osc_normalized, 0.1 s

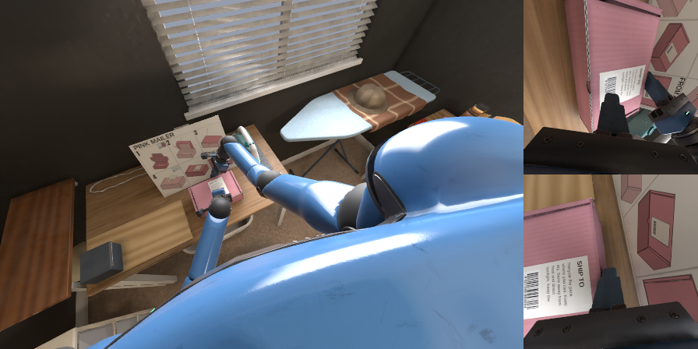R 622 -10 70, -2 54 -84, 100 3 0, 0. L 476 -11 108, 61 -8 -79, 78 -12 61, 0. Base. Camera 91 -30 861, 46 -23 -86, -44 -90 0

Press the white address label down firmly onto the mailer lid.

[0.000, 0.000, 0.000, 0.000, 0.000, 0.000, 1.00, 0.014, 0.000, -0.020, 0.000, 0.043, -0.019, 1.00, 0.000, 0.000, 0.000]
